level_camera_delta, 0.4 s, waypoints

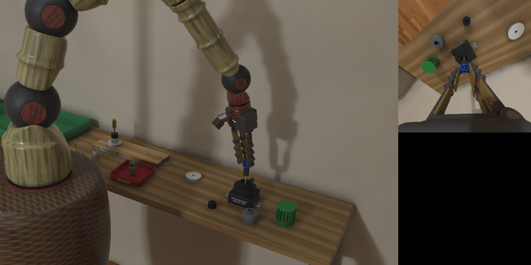R 182 637 1231, 22 97 14, -52 0 85, 24. Camera 792, 2 41 91, 100 -5 0

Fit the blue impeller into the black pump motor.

R501509500500500500485
